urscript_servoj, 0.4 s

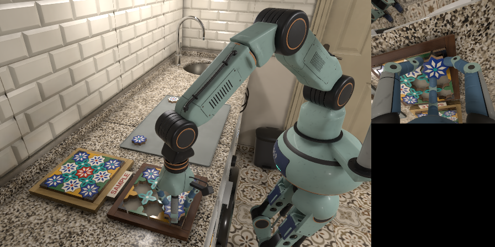R joints -33 46 79 -4 52 8, 497 326 49, 0 -1 -100, 89 46 -1, 48, tips 0 -31 146, 27 16 146, -28 16 146. Torso joints 316. Base. Camera 485 795 596, -1 -86 -51, -100 0 3
servoj([-0.5780, 0.8036, 1.3723, -0.0642, 0.9101, 0.1365])
rq_move(170)
set_thumb([0.000, -0.031, 0.146])
set_index([0.027, 0.016, 0.146])
set_middle([-0.028, 0.016, 0.146])
set_torso([0.316])
set_base([0.000, 0.000, 0.0000])

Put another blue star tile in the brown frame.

servoj([-0.5776, 0.8146, 1.3739, -0.0648, 0.8974, 0.1372])
rq_move(196)
set_thumb([0.000, -0.021, 0.143])
set_index([0.016, 0.009, 0.142])
set_middle([-0.017, 0.009, 0.142])
